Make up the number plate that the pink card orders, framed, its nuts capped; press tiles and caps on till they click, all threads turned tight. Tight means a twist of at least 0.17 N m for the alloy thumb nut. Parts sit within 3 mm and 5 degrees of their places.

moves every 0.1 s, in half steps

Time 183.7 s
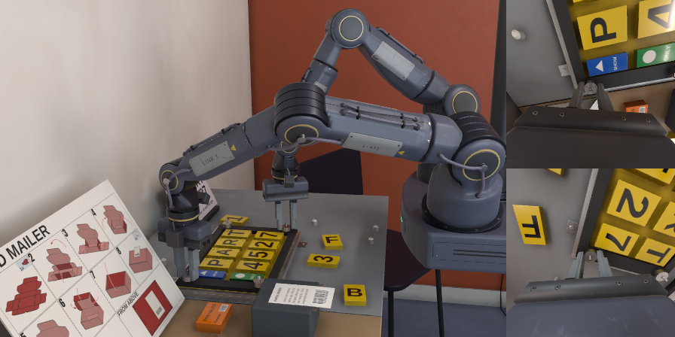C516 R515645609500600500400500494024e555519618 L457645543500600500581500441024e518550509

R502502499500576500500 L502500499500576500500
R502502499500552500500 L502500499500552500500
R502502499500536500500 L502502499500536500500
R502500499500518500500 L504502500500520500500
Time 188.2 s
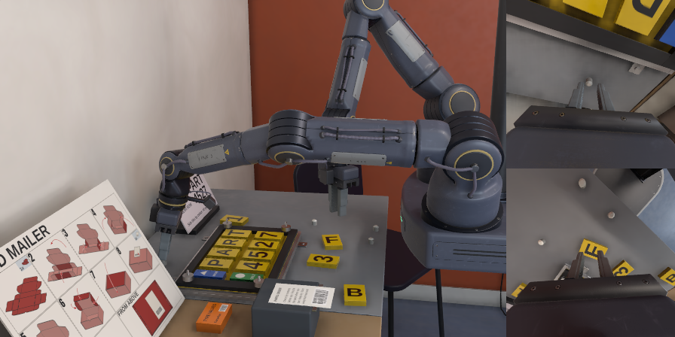C516 R548633601500600500554500416025e570506634 L439647575477597500497500400025e515566534

R542508492500404500500e492510514
R542510492500402500500
R539512491500402500500
R539514491500404500500
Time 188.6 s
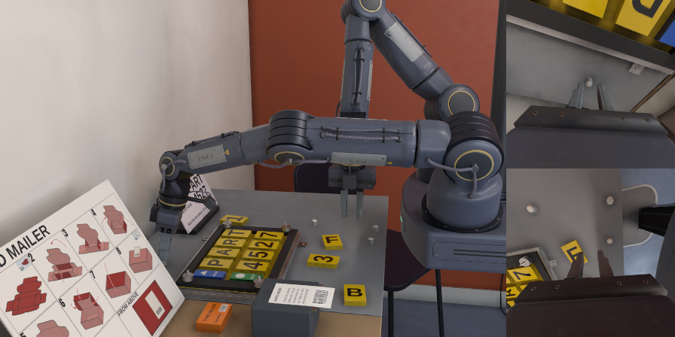C516 R557635599500600500597500475025e568508636 L439646575477597501497500400025e515566534

R539518491500404500500
R539522491500406500500
R536526492500412500500
R530530495500430500500
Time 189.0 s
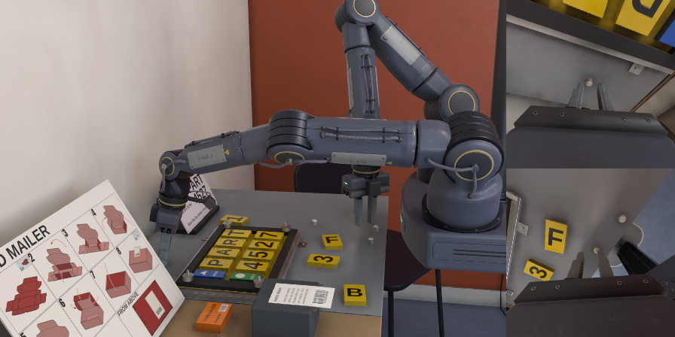C516 R565640597500600500590500543025e563512633 L439646575477597501497500400025e515566534

R524532495500448500500
R514528497500468500500
R506522500500488500500
R503512501
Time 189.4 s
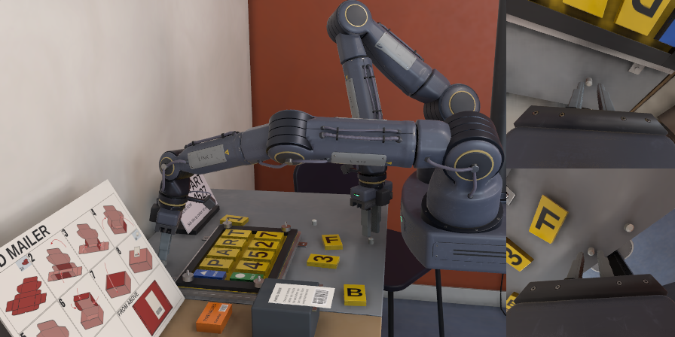C516 R568646597500600500576500565025e558517629 L439646575477597501497500400025e515566534

hold
R502500499
hold
hold
L501500502
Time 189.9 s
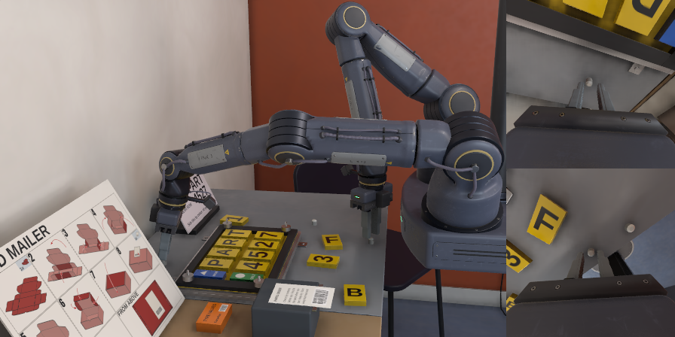C516 R568647597500600500576500565025e558517628 L439646575477597500497500400025e515566534

L498502505
R503506501 L500504504
R504512499 L503508501
R504518499 L502514499
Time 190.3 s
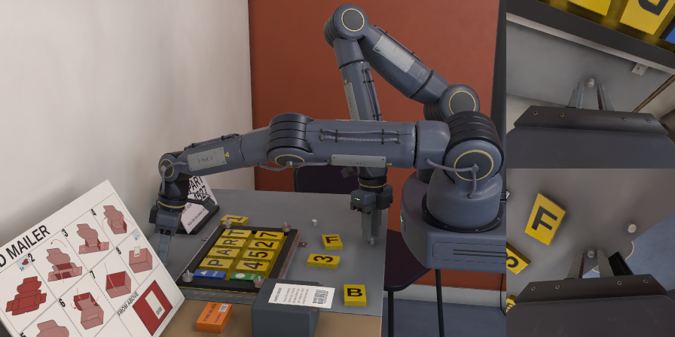C516 R568649597500600500576500565025e556519628 L438648576477597501497500400025e515568536

R504518499 L502516499
R503514501 L503512501
R503506501500500500475 L504506499500500500475
R503502501
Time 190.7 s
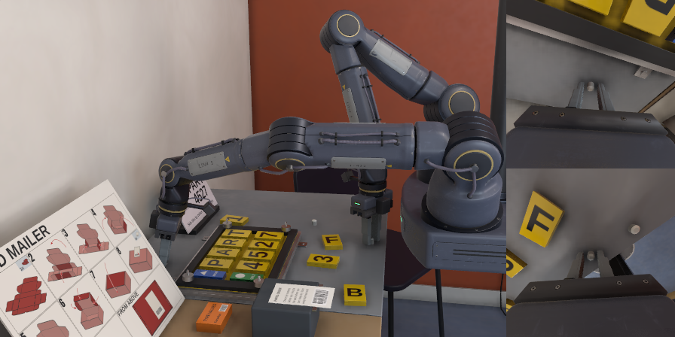C516 R568651597500600500576500565025e554522627 L438651576478597501497500400025e516570536

hold
hold
hold
hold
R502498499 L503496501
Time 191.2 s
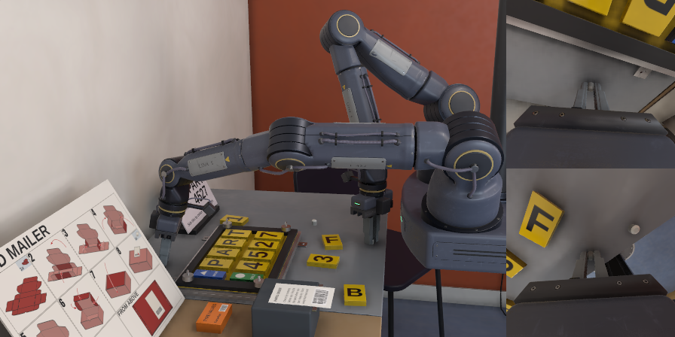C516 R568651597500600500576500565013e554522627 L438651576478597501497500400013e516570536

R502490499 L503486501
R498478501 L505474496500496500500
R486460503 L510456483500482500500
R469446508 L520442469500466500500
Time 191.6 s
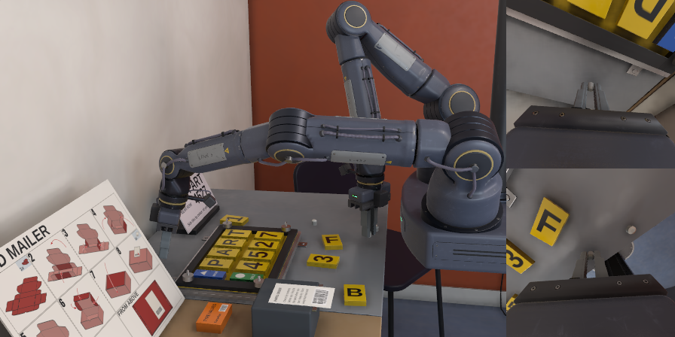C516 R566645597500600500576500565013e558517628 L439644574477597498506500400013e515565534

R441444513500502500500 L531440447500442500500
R417448518 L542450427500420500500
R404460523500502500500 L548466419499408498500e510444455
R400474524 L548480419499410498500e509460462
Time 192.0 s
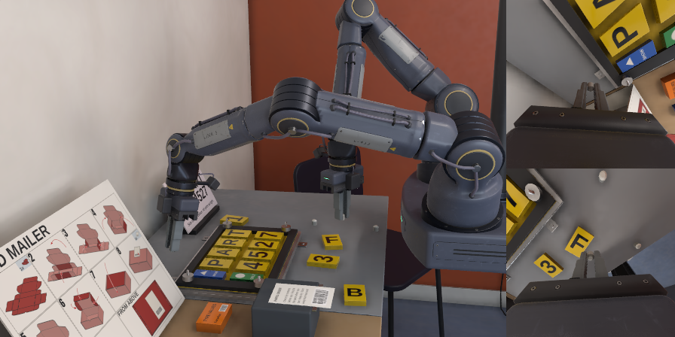C516 R547635601500600500577500563013e565513642 L448635559482597487560500420013e517549525

R393484523500502500500 L545490422499414498500
R393490523 L543496429500420500500
R401498522501502502500 L536504445500434500500
R411504520 L529510459500450500500
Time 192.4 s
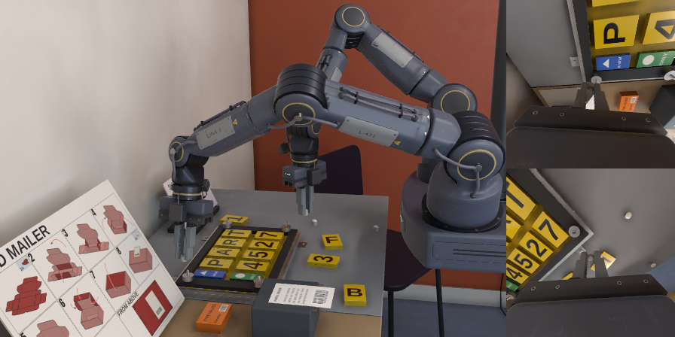C516 R527634606501600500578500563013e562519649 L455635546490597480591500459013e519542518

R429512517 L518514476499470498500
R449516513 L508512488499488498500
R471516507500502500500 L505508496500496500500
R491514504
